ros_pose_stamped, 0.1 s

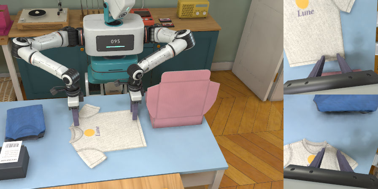R 458 -226 789, 0 0 -100, -100 -2 0, 51. L 452 64 790, 0 0 -100, -100 -3 0, 51. Base. Camera 1535 -118 1788, -77 15 -62, 16 99 4
right_pose: {position: {x: 0.4584, y: -0.2264, z: 0.7888}, orientation: {x: 0.715, y: -0.699, z: 0.001, w: 0.002}}
right_gripper: {position: 0.0509}
left_pose: {position: {x: 0.4515, y: 0.0636, z: 0.7902}, orientation: {x: -0.717, y: 0.697, z: 0.000, w: 0.001}}
left_gripper: {position: 0.0508}
base: {forward: 0.0000, left: 0.0000, turn_left: 0.000}

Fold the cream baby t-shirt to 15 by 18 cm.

right_pose: {position: {x: 0.4582, y: -0.2269, z: 0.7848}, orientation: {x: 0.715, y: -0.699, z: 0.001, w: 0.001}}
left_pose: {position: {x: 0.4522, y: 0.0635, z: 0.7846}, orientation: {x: -0.717, y: 0.697, z: -0.002, w: 0.001}}
